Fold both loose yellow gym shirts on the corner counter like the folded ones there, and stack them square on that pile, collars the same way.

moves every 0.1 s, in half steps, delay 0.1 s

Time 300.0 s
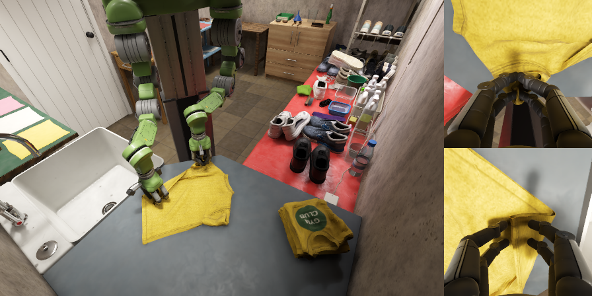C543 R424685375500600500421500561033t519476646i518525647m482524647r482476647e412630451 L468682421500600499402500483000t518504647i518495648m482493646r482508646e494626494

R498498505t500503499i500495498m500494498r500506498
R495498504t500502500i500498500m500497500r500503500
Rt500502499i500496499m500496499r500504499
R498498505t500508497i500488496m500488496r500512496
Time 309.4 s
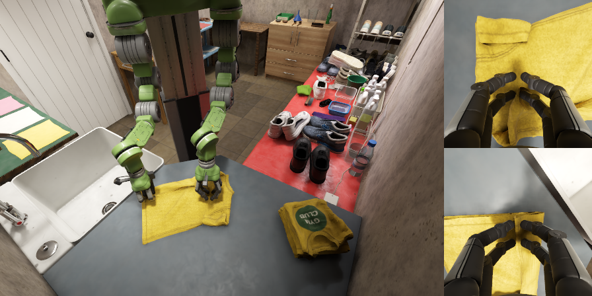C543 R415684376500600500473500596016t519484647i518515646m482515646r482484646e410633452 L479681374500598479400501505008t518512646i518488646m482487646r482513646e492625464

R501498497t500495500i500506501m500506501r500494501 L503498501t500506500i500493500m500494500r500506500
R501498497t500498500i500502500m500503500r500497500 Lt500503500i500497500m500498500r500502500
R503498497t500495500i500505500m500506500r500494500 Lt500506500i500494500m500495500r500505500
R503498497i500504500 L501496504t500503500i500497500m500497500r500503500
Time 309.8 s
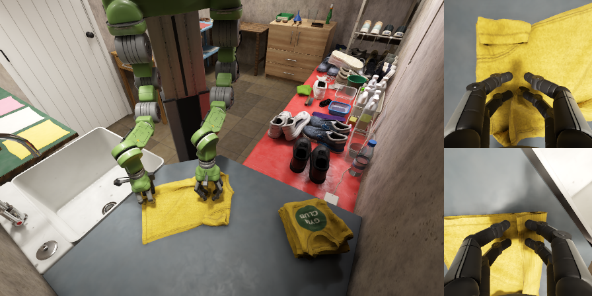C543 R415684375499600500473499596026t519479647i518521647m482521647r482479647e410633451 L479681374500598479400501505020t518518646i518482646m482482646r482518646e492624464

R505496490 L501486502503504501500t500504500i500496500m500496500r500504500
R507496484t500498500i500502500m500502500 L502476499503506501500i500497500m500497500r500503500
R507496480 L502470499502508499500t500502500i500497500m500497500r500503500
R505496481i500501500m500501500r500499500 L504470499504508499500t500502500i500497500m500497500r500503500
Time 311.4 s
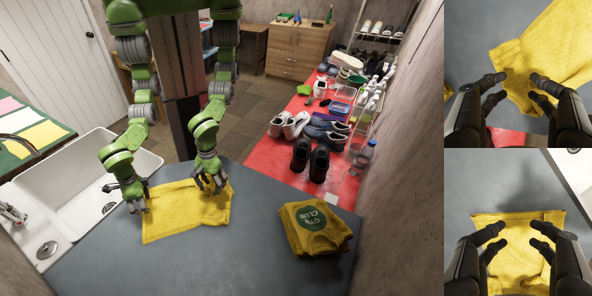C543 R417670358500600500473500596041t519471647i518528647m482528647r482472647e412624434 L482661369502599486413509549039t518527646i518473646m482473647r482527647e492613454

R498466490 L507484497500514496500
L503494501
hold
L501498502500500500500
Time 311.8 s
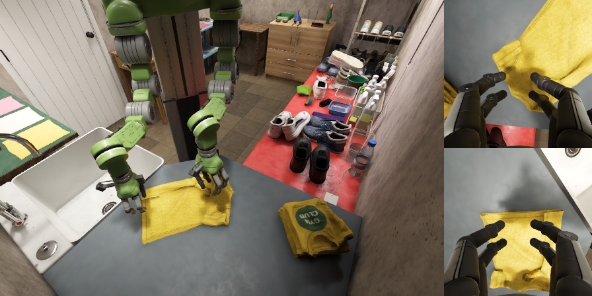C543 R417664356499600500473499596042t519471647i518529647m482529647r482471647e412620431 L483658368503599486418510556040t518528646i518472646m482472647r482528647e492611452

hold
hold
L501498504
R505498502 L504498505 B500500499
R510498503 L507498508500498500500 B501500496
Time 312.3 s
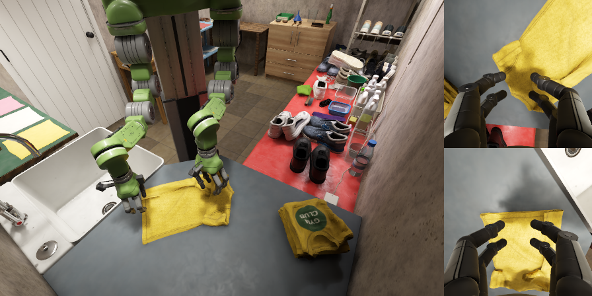C543 R417664356499600500473499596042t519471647i518529647m482529647r482471647e412620431 L483658368503599486418510556040t518528646i518472646m482472647r482528647e492610452

R513498506500498500500 L513498510 B502501493
R517498504500496500500 L518498512500496500500 B503501490
R523498504500494500500 L521500515500494500500 B504501488
R527498502500494500500 L524500517500494500500 B504501486
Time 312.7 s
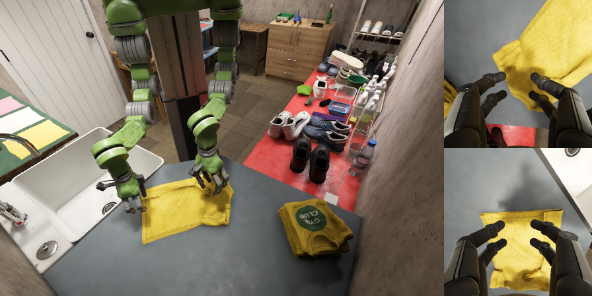C543 R417664356499600500474499596042t519471647i518529647m482529647r482471647e412620431 L483658368503599486418510557040t518528646i518472646m482472647r482528647e492611452

R529498504500494500500 L526500518500494500500 B504501484
R532498505499494498500e506498498 L530498521500494500500e511514513 B505501482
R534498506499492498500e511496502 L531498524500492500500 B506501481
R536498505500492500500 L534500526500490500500 B506502479
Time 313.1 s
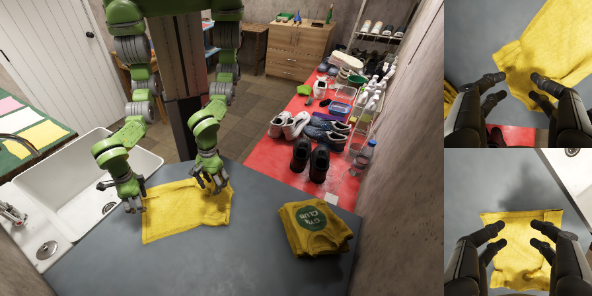C543 R417664356500600500474500597042t519471647i518529647m482529647r482471647e411619431 L483658368503599486418510557040t518528646i518472646m482472647r482528647e494614451

R541498506500492500500 L535498525500492500500 B506502478
R541498506500490500500 L537500524500492500500 B507501477
R541498506498490501500 L538498526500490500500 B507501477
R540500504498492501500 L535500525502490499500 B507502477
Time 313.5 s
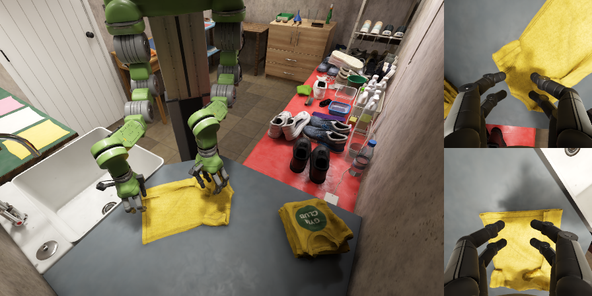C543 R417664356500600501474499596042t519471647i518529647m482529647r482471647e411619431 L483658368503599486418510557040t518528646i518472646m482472647r482528647e494615451

R541500506500492500500 L535500525502492499500 B506502477
R540496504500492500500 L535498525500492500500 B506501478
R536496505500492500500 L535498525500492500500 B506501479
R534498506499492498500 L530498523500492500500 B506502480
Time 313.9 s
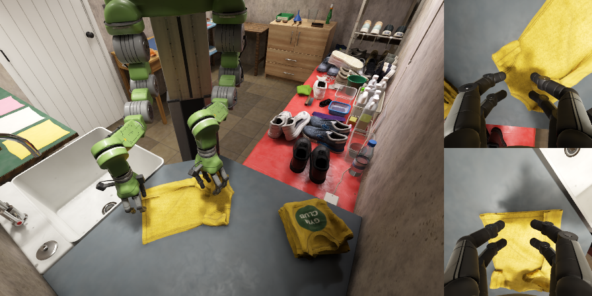C543 R417664356499600500474500597042t519471647i518529647m482529647r482471647e410619431 L483658368503599486418510557040t518528646i518472646m482472647r482528647e495617450

R532500505499492498500 L527500520500492500500 B505502481
R529498504500492500500 L527500520500492500500e510508513 B505501483
R525498503500494500500 L524500518502494499500e508508510 B505501486
R520498503500496500500 L518498514502496499500e507504508 B504501488
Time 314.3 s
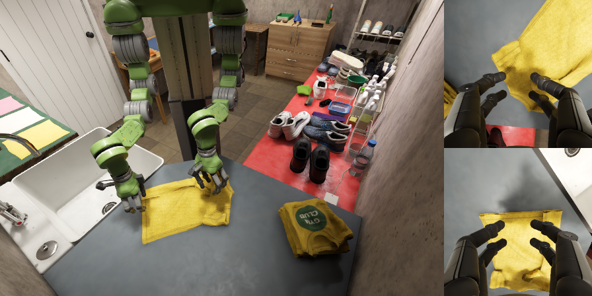C543 R416664356500600500474500597042t519471647i518529647m482529647r482471647e410619431 L483658368502599486418510556040t518528646i518472646m482472647r482528647e496618450

R516498502500496500500 L514498509500496500500e507502506 B503501490
R512498504 L512498508e504502505 B502500493
R508498503 L507498508e503500501 B501500496
R503498503 Le502500499
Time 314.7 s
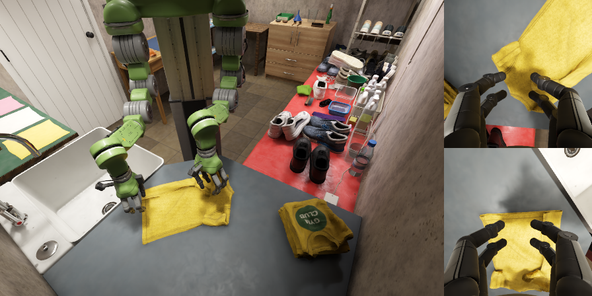C543 R416664356500600500474500597042t519471647i518529647m482529647r482471647e409619431 L483658368502599486418510557040t518528646i518472646m482472647r482528647e496619449

hold
L501500502
hold
hold
hold
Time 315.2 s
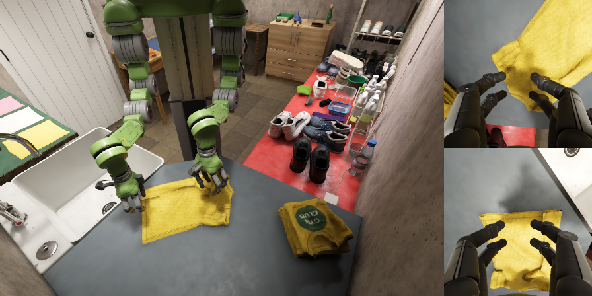C543 R416664356500600500474500597042t519471647i518529647m482529647r482471647e409619431 L483658368502599486419510557040t518528646i518472646m482472647r482528647e496619449

R502502495 L503502497502508499500
R506504487 L503508492502516499500i500501500m500501500r500499500
R510508481500498500500 L506512487502522499500t500499500
R511510479 L507514484504526499500
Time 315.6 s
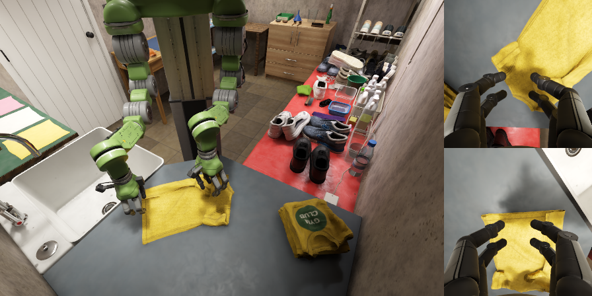C543 R417665353500600501474499597042t519471647i518529647m482529647r482471647e410619428 L483660366502599487425510565039t518528646i518472646m482473647r482527647e497619447

R511510474 L508514482506530498500
R513510473499498498500t500499500i500501500m500501500r500499500 L508514482504532499500
R513510472 L508516482504534500500t500496499i500506499m500506499r500494499
R513510472498498501500 L507516480506536500500t500499500i500501500m500501500r500499500
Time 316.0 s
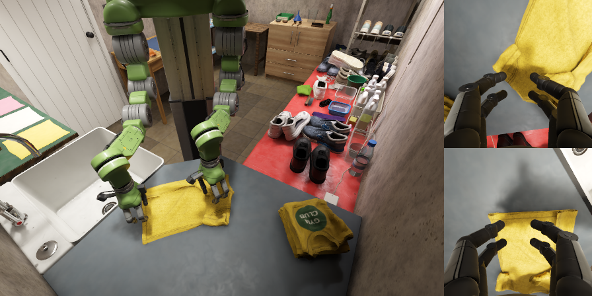C543 R420668348500600501473499596043t519470647i518529647m482530647r482471647e411618424 L485663362500600491440508580038t518527646i518473646m482473647r482527647e497620443

R514512471498498501500 L507518480506536498500
R514512471i500501500r500499500 L507518480504534499500
R513510472497498499500 L507516480504532499500
R513510472497496499500 L508516482504532499500i500501500m500501500r500499500
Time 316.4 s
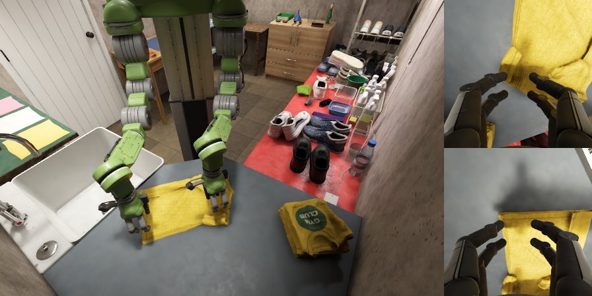C543 R423671340500600501471499596044t519470647i518530647m482530647r482470647e413616416 L486668357499600496466503594035t518526646i518474646m482474647r482526647e497619435

R511510474 L506514483504530499500t500499500m500501500r500499500
R508508477t500499500m500501500r500499500 L507512484504528499500
R508508482 L506510487502524499500
R508504486500498500500 L505510490502520499500
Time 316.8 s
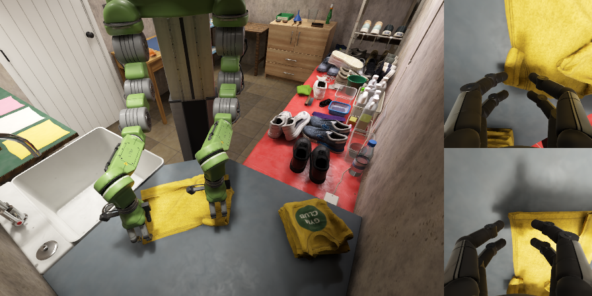C543 R425674334500600500470500595045t519469647i518530647m482531647r482469647e414614411 L488671353500600499487501599034t518525646i518475646m482475646r482525647e497619430

R506502493 Lm500499500
Li500499500r500501500
hold
hold
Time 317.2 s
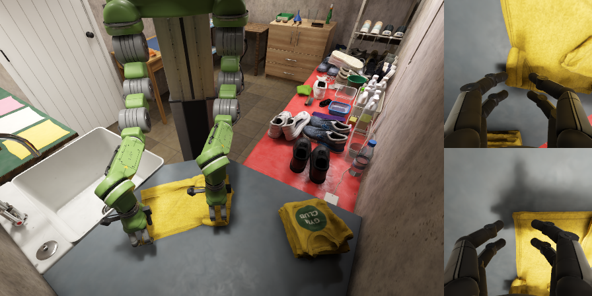C543 R426674333500600501469499595045t519469647i518530647m482531647r482469647e415613410 L488672352500600500491500600034t518525646i518475646m482475647r482525647e497618429

hold
R499498503
hold
R496498501
hold
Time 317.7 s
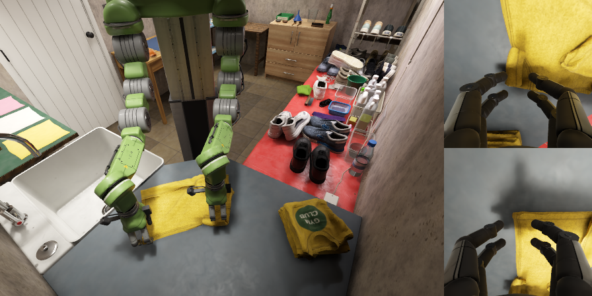C543 R426674333500600500469500595045t519469647i518530647m482531647r482469647e415613410 L488672352500600500491500600034t518525646i518474646m482474647r482526647e497618429

hold
hold
R501512502 L500512504500502500500i500501500m500501500r500499500
R501524502t500501500m500499500r500501500 L500526504500504500500
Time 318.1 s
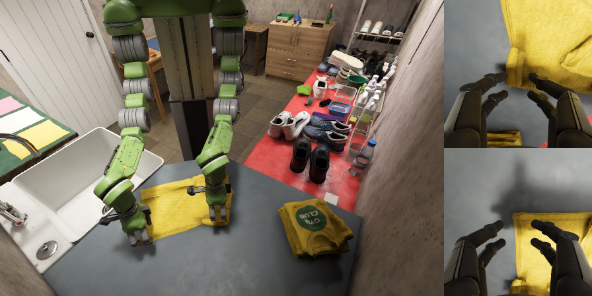C543 R425675333500600501469500595045t519469647i518530647m482531647r482469647e414613409 L488673352500600500492500600034t518525646i518474646m482474647r482526647e497619429

R500528500 L499528503500504500500
R498524501 L499526503
R499522503 L500522504500502500500
R501520502 L500520504500504500500
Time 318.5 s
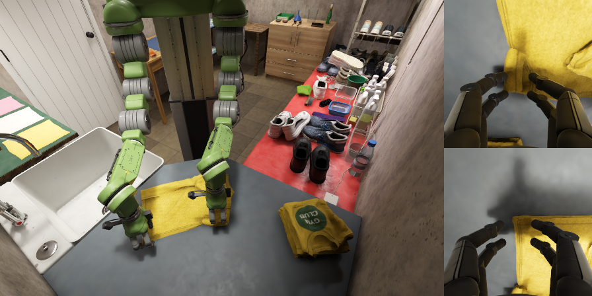C543 R425681332500600501469499595044t519470647i518530647m482530647r482470647e414615409 L488678352500600500494500600034t518525646i518475646m482475646r482525647e497621429

R501520502 L499516503
R499518503498500501500 L500516504502500499500
R499516503 L499516503
R501514502e500498496 L499514503503500501500e500506489
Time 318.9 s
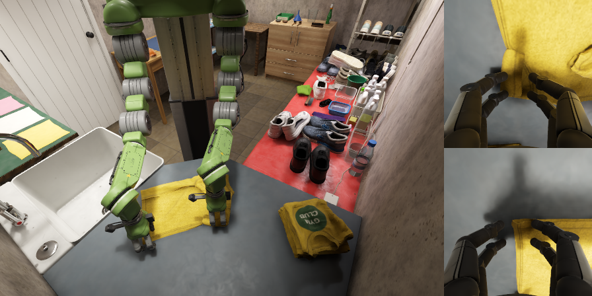C543 R425685332500600500469500595044t519470647i518530647m482530647r482470647e414616409 L488682353500600501495499600033t518525646i518475646m482475646r482525647e497622429

R501512502e500496494 L500510504
R501512504i500499500e500500496 L501506502503500501500
R500512504 L500506500
R500512504t500502500i500497500m500497500r500502500 L499502496t500498500i500502500m500502500r500498500
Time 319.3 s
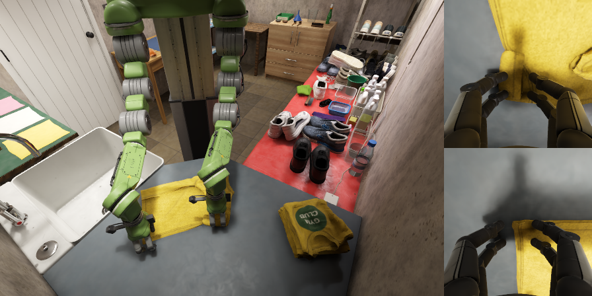C543 R425686332500600500469500595045t519470647i518531646m482530646r482470647e415616408 L488684353500600503495497600033t518525646i518475646m482475646r482525647e497623428

R500512504t500503500i500496500m500496500r500505499 L500500496t500497499i500505499m500505499r500495499
Rt500508498i500489498m500489498r500512497 Lt500499500i500501500m500502500r500498500
R498512507t500502500i500496500m500496500r500502500 L500500500t500498499i500503499m500504499r500496499
Rt500505499i500493499m500493499r500506499 L499500498497500499500t500492498i500510497m500511497r500489497
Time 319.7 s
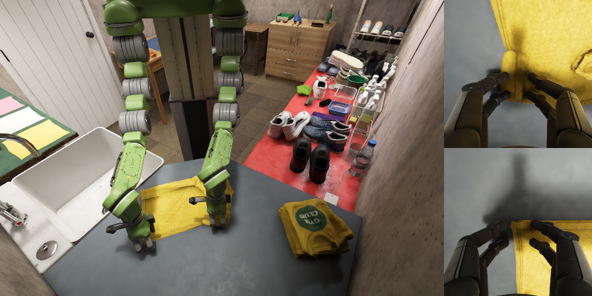C543 R425687333500600501469499595034t519476646i518526645m482525645r482478645e415616408 L488685352500600503495497600028t518523646i518478646m482479646r482521646e497623427

Rt500500501i500501501m500501501r500498501 Lt500497501i500502501m500502501r500498501
R500510504t500502501i500498502m500498502r500501501 L501500497t500496500i500506499m500507499r500493499
R500508506t500501501 Lt500502502i500497502m500497502r500503502
R498510507t500504500m500497501r500503500 L501498497t500498500i500503500m500503500r500497500
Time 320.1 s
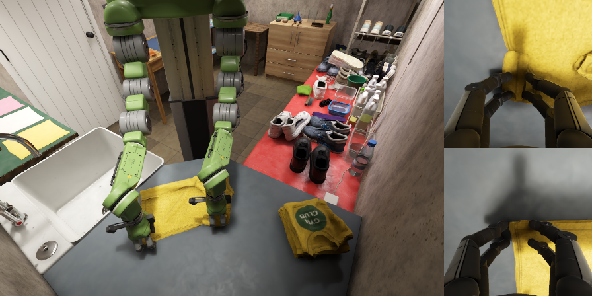C543 R425686333500600500469500595032t519477647i518525646m482525646r482477646e415616409 L488685352500600502495498600018t518518646i518484645m482485645r482515645e497623427

Ri500496501m500496501r500503500 L499498498t500494498i500508498m500508497r500492497
R498512507t500504500m500496500r500504500 L499500498498500501500t500499500i500499500m500499500r500501500
Ri500496500m500496500 L499500496t500497499i500503499m500503499r500497499
Rt500503500i500495500m500495500r500504500 Lt500494498i500508497m500509497r500491497
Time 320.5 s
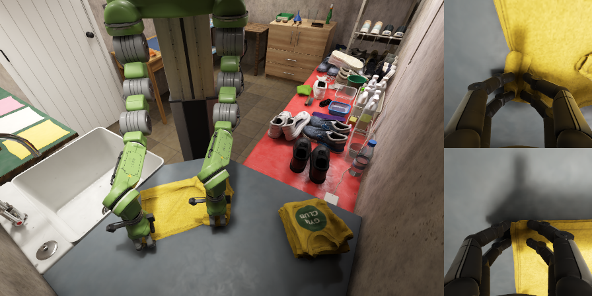C543 R425686333500600500470500595024t519482647i518522646m482522646r482481647e414617409 L488685351500600501495499600013t518515646i518486645m482487645r482514645e497623427

R500512504 L501500497t500487495i500518493m500519492r500480492
R498512507t500504500r500504500 L501500497t500482492i500525487m500526486r500474486
Ri500496500m500496500 L501498497497500499500i500519490
Rt500504500m500496501r500504500 L499500498t500488495i500516492m500523489r500478489
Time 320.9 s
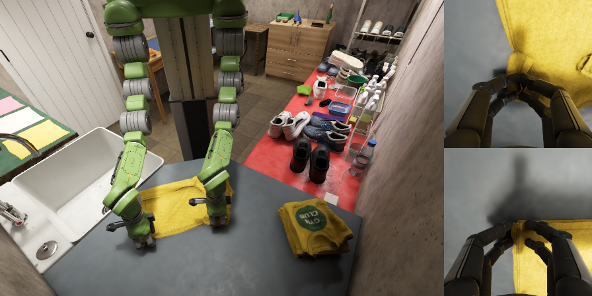C543 R425686334500600500470500595018t519485647i518519646m482519646r482484647e414617410 L488685350500600501495499600000t518507643i518497641m482492643r482508644e497623426

R500510504i500497501 L499500498m500522489
R498510505t500503500i500494501m500501501r500504500 Lt500486493i500519490m500526486r500474486
R498512505i500496501 L501500497t500485492i500520489m500527485r500473485
Rt500505500i500495500m500502500r500505500 L501500497t500482490i500523486m500530482r500470482
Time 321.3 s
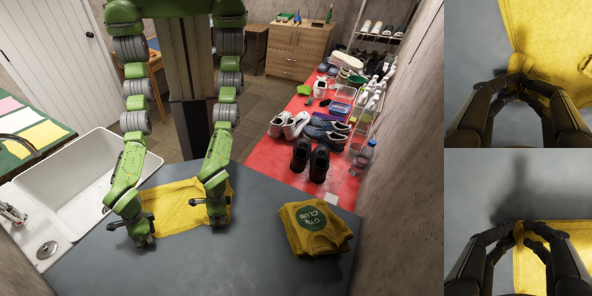C543 R424686334500600500469500595011t519489647i518516646m482517646r482488647e414617410 L488685350500600500495500600000t518507644i518497642m482492644r482508644e497623426

Rt500505500i500501500r500505500 L499500498t500480488i500526483m500533479r500467479
Rt500505500r500505500 Lr500466478
Rt500505500r500506500 Lt500480488i500527482m500533478
Rt500505500i500502501r500506500
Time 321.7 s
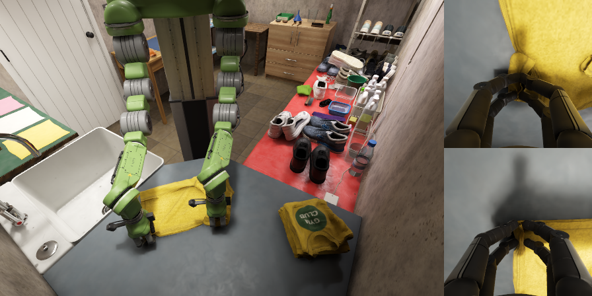C543 R425686334500600500470500595005t519495647i518516646m482518646r482494647e414618410 L488685349500600500495500600000t518506644i518497642m482492644r482508644e497622426

R498510507t500505500r500506500
Rt500509495i500488496m500487496r500513493
Rt500519489i500473488m500473488r500526483
Rt500526482i500462478m500462479r500535472
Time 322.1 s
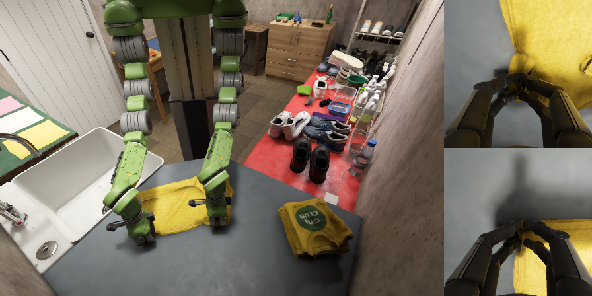C543 R424687334500600500469500595000t519499646i518514645m482516645r482500646e414618411 L488685349500600500495500600000t518506644i518497642m482492644r482508644e497623426

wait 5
L500500500
hold
hold
R500506504 L499490503499498503500
R500502504 L497482503498496507500
R498500505 L498480505498496507500
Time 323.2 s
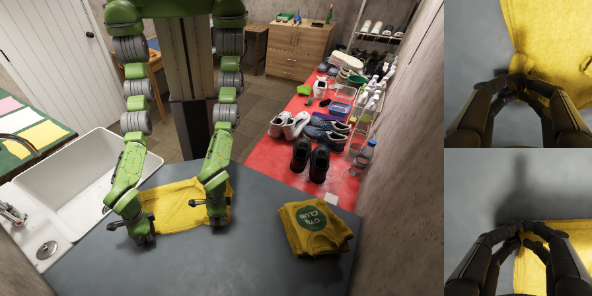C543 R424687334500600500469500595000t519499646i518514645m482515645r482500646e414618411 L487684349499600500494500600000t518506644i518497642m482492644r482508644e497622426

R498496507 L499480509500496506500
R499492509 L498482511500496506500
R499490509 L496482512498494507500
R497488510 L497484514498494507500
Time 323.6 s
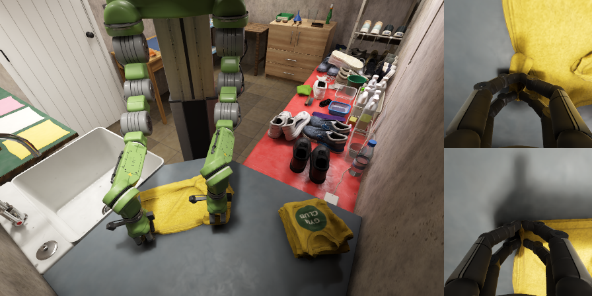C543 R424686335500600500469500595000t519499646i518514645m482515645r482500646e414619412 L487680350494600499491500600000t518506644i518497642m482492644r482508644e498622429

R497486510 L497484514501496508500
R496486512 L495486515500494506500t500501503i500496505m500496502r500504502
R497486514 L496486517500490504500
R496488517 L494486517500490504500t500500502i500498503
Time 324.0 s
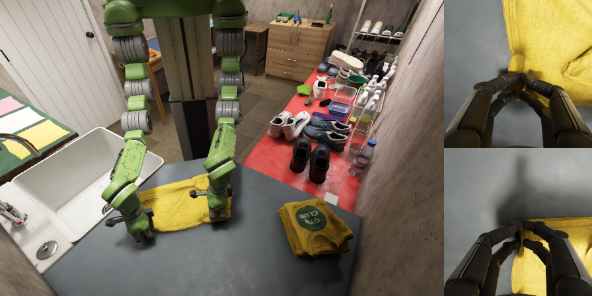C543 R424684337500600500469500595000t519499646i518514645m482515645r482500646e414619414 L486677353489599498487500599000t518507645i518496643m482492645r482508645e499623431

R494488517 L493486522500490504500t500495500i500503501
R494488517500502500500 L492486524500488504500i500505500
R497492514 L494490517t500494500i500506500
L498496507501498502500t500495498i500507497m500504499r500496499
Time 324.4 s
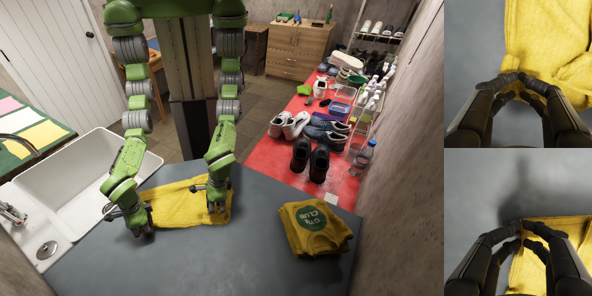C543 R423681340500600500470500595000t519499646i518514645m482515645r482500646e413621417 L484674357486599496478500597000t518506648i518494648m482489646r482511646e499623436

Lt500484491i500523487m500520491r500480491
L500500500500500500500t500483490i500524485m500522489r500478489
Lt500491495i500513493m500508497r500492497
Lt500496498i500505497m500500501r500500501
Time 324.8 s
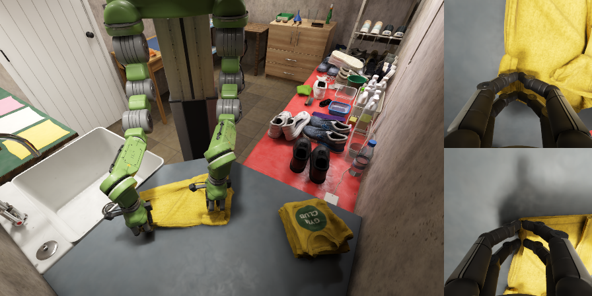C543 R423681340500600500470500595000t519499646i518514645m482515645r482500646e413620417 L484674357486599497478500597000t518505647i518495647m482495644r482506644e499623436

L501498504500498500500t500497498m500499500
L504496499498488501500t500499498i500503498m500499500r500501500
L507496491499476503500t500502499i500499499m500499500r500501500
L508496488499468503500t500508500i500491500m500494501r500506501
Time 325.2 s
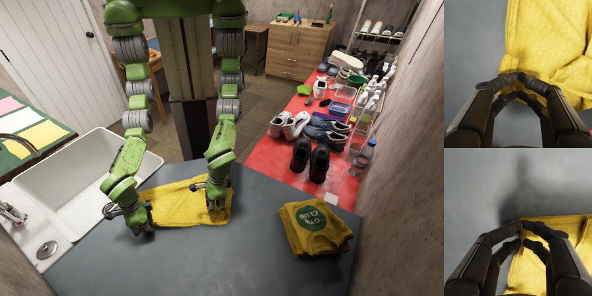C543 R422681340500600500470500595000t519499646i518514645m482515645r482500646e413621417 L484674357486599495472501596000t518507647i518494647m482492645r482507646e500623436

L508496488499466503500t500505500i500494500m500497501r500503501
L508496488499466503500t500508500i500491501m500493501r500507501
L509496490497468503500t500503500i500496500m500496501r500504500
L510496492496468501500t500506500i500494500m500493500r500507500
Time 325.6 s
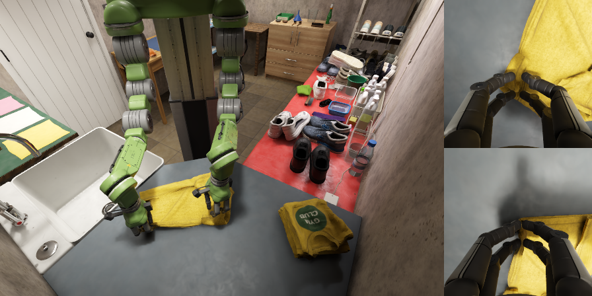C543 R423681340500600500470500595000t519499646i518514645m482515645r482500646e413621417 L486673354485599492451500587011t518514646i518487647m482488646r482512647e500622436

L508498493498468501500t500502500i500497500m500497500r500503500
L508498493499468503500t500505500i500495500m500495500r500505500
L508498493499466503500t500502500i500497500
L506500493499466503500t500504500i500495500m500495500r500506500
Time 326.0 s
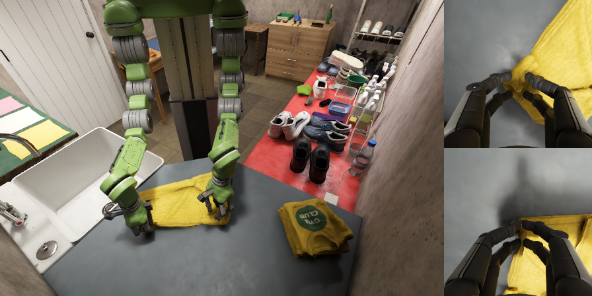C543 R423681340500600500470500595000t519499646i518514645m482515645r482500646e413621417 L488673351486598487431500573021t518519646i518482647m482483647r482517647e501622436

L506498493496468501500i500497500m500496500r500504500
L507498495496470501500
L507500497498470501500t500502500i500498500m500498500r500502500
L507502497498470501500i500499500
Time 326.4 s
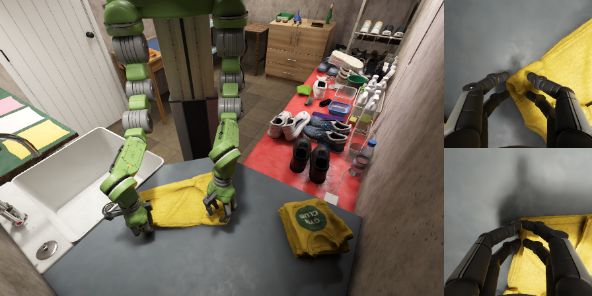C543 R423681340500600500470500595000t519499646i518514645m482515645r482500646e413621417 L490673349489598482414500551029t518523646i518477647m482477647r482523647e501622437

L506502498498470501500
L506504498498470501500
L506504498498470501500i500499500m500499500
L507506497497470499500
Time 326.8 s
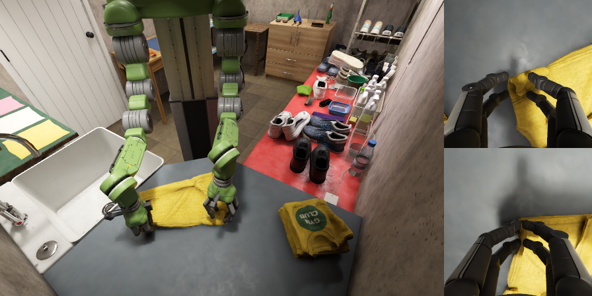C543 R423681340500600500470500595000t519499646i518514645m482515645r482500646e413621417 L491674348492598479406500533031t518524646i518477647m482477647r482524647e501623438

L507506497497472499500
L506508500498472501500e497506499
L506508500498470501500t500501500i500499500m500499500r500501500e497506499
L504510500498470501500e497504499
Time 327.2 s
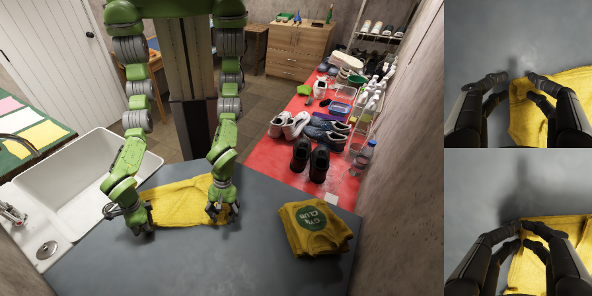C543 R423681340500600500470500595000t519499646i518514645m482515645r482500646e413621417 L493675347497597477401500511032t518524646i518476647m482476647r482524647e500623439

L505508502500472500500e497502497
L503506503500482500500
hold
hold
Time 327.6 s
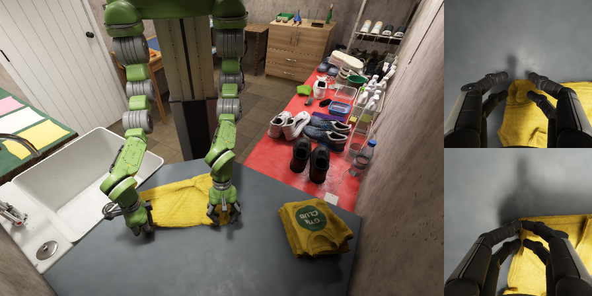C543 R423681340500600500470500595000t519499646i518514645m482515645r482500646e413621417 L494677347502597476400500492034t518525647i518475647m482475647r482525647e500624439

Re499488498 L499502509493498498500e500500517
L498506516487498499500i500501500e499512537
L496508519484498498500e501522540
L496510519484496498500e500526539
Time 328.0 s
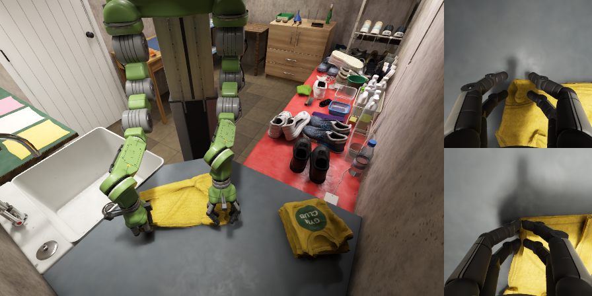C543 R422681340500600500470500595000t519499646i518514645m482515645r482500646e413620417 L493678348503595470400500491033t518525647i518475647m482475647r482525647e500627445

Re500498496 L496508512485496499500e500524534
L497510510485498499500
L498512507
L500510504496500500500
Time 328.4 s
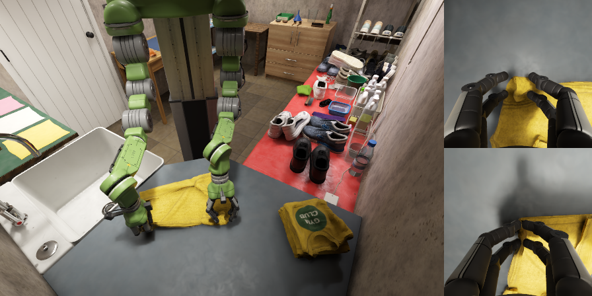C543 R422681340500600500470500595000t519499646i518514645m482515645r482500646e413620417 L493680350504592461401500488033t518525647i518476647m482475647r482525647e500631451

L499510503496500500500
L499512503
L499508503
L497502503t500498500i500501500m500502500r500498500
